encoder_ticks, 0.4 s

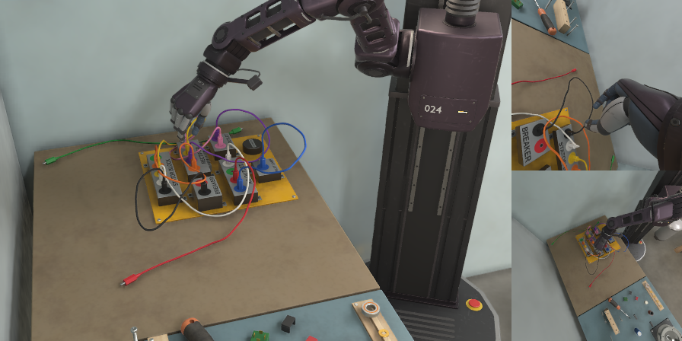R joints 135 2 110 115 -77 -43 -113, 371 -506 192, -9 -26 -96, 92 -39 3, 13, tips 13 21 105, 13 58 105, 5 36 62, -8 34 55, -18 33 50. Torso joints 574. Base. Camera 1415 -100 829, -81 -21 -55, -24 97 -1
3582,2072,3303,3351,1169,1562,761,13,13,21,105,13,58,105,5,36,62,-8,34,55,-18,33,50,574,0,0,2048

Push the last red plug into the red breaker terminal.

3532,2100,3343,3271,1240,1518,565,13,12,22,105,13,58,105,5,37,62,-8,34,56,-17,33,50,574,0,0,2048
